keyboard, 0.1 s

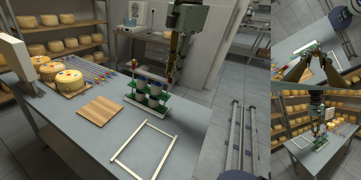R 172 248 527, 0 100 0, 32 0 -95, 28. Base. Camera 496, 3 56 83, 100 -6 0

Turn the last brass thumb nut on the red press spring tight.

> e7 x6
